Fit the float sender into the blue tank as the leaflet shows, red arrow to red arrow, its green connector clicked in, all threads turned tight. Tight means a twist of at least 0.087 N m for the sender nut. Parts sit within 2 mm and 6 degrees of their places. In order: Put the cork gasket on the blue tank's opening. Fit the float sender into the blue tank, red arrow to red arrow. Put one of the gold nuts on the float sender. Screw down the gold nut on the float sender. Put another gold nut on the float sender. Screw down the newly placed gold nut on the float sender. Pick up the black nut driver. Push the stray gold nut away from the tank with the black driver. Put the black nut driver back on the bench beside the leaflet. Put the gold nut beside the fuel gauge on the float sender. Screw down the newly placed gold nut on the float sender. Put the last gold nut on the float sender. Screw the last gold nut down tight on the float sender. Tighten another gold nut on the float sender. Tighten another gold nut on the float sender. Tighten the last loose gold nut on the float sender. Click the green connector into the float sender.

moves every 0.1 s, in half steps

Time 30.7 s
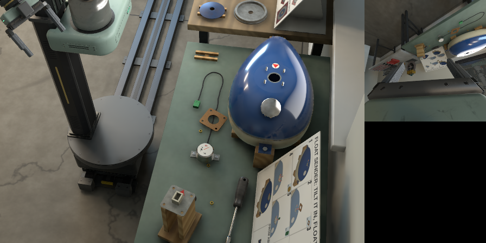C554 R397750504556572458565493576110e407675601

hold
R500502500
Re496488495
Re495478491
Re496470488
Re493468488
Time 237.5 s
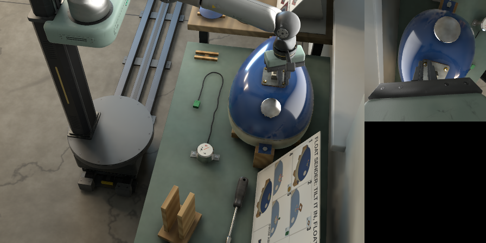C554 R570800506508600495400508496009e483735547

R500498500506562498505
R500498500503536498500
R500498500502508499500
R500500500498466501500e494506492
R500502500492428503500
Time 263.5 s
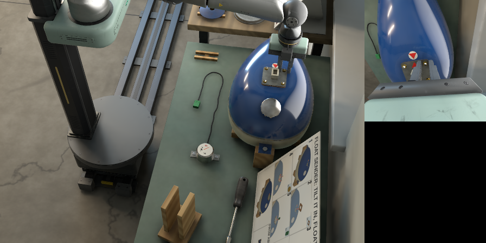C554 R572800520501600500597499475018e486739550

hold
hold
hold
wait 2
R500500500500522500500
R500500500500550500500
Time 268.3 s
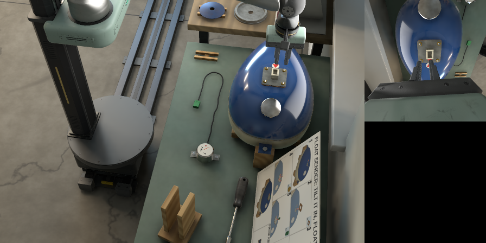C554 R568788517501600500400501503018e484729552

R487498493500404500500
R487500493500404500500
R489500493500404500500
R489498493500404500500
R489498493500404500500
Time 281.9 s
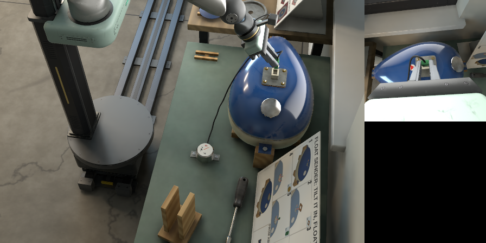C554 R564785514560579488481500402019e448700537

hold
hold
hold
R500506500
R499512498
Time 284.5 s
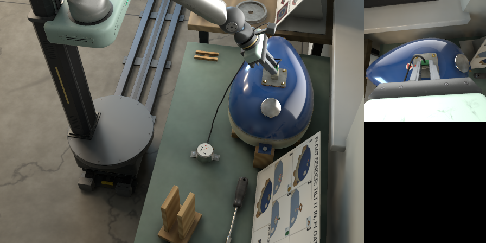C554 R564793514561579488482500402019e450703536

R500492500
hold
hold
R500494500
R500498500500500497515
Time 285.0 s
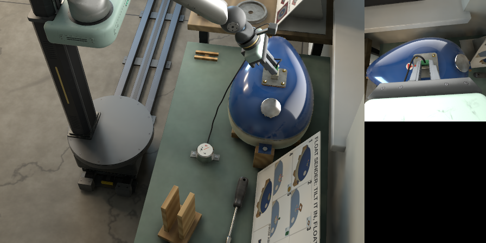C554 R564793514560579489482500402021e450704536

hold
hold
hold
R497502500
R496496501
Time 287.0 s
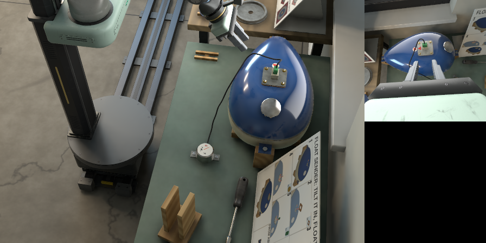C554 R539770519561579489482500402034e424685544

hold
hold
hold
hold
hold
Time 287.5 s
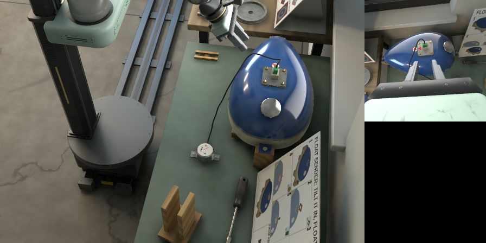C554 R539770519561579489482500402034e424685543

hold
hold
hold
hold
hold
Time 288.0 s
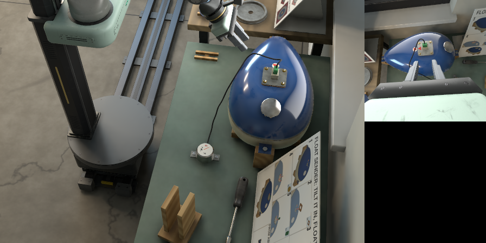C554 R539770519561579489482500402034e424685543

done
